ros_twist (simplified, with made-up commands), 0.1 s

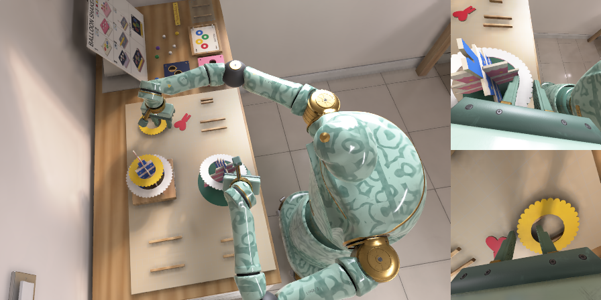R 666 -394 21, 1 0 -100, 92 -39 1, 43. L 408 -108 90, -16 -64 -75, -96 27 -2, 28. Base. Camera 499 306 1128, -4 -44 -90, -99 16 -3

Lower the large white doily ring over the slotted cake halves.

right_twist: {linear: {x: 0.000, y: 0.000, z: 0.000}, angular: {x: 0.00, y: 0.00, z: 0.00}}
right_gripper: {position: 0.043}
left_twist: {linear: {x: 0.000, y: 0.000, z: 0.000}, angular: {x: 0.00, y: 0.00, z: 0.00}}
left_gripper: {position: 0.000}
cmd_vel: {linear: {x: 0.000, y: 0.000}, angular: {z: 0.00}}
